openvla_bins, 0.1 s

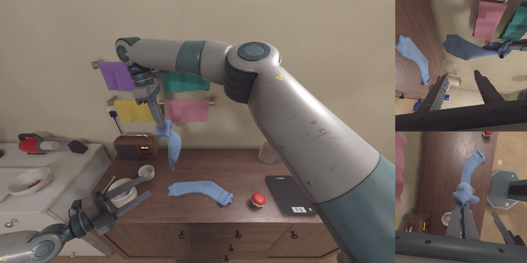R -149 -28 537, 17 81 57, 0 58 -82, 5. L -201 209 496, 75 -33 57, -12 -92 -37, 64. Base. Head 0 35. Camera 802, 0 -82 -58

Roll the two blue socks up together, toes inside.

128 128 128 128 128 128 9 128 128 128 128 128 128 128 128 128 128 128 128
